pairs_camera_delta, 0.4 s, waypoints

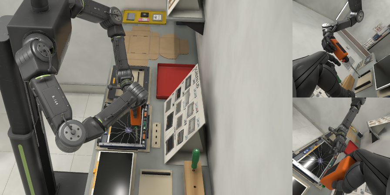R -45 58 1618, -1 77 64, 5 -64 77, 36, tips 12 14 104, 17 62 105, 3 62 105, -11 60 102, -23 57 92. L -71 54 1777, 18 97 -12, -19 16 97, 48, tips 13 2 104, 12 -80 104, 5 -37 62, -8 -33 56, -18 -33 50. Base. Camera 1340, 2 -77 -64

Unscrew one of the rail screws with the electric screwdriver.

R: position x=-10 y=-17 z=+19 rotation rx=+0.3 ry=-7.6 rz=-6.3 grip=-15 thumb thumb_x=+3 thumb_y=+43 thumb_z=-19 index index_x=+0 index_y=-26 index_z=-9 middle middle_x=+0 middle_y=-14 middle_z=-5 ring ring_x=+1 ring_y=-7 ring_z=-1 little little_x=+0 little_y=+0 little_z=+0 | L: position x=+0 y=+0 z=+0 grip=+1 thumb thumb_x=+0 thumb_y=+0 thumb_z=+0 index index_x=+0 index_y=+0 index_z=+0 middle middle_x=+0 middle_y=+0 middle_z=+0 ring ring_x=+0 ring_y=+0 ring_z=+0 little little_x=+0 little_y=+0 little_z=+0 | base forward=+0 left=+0 turn_left=+0.0
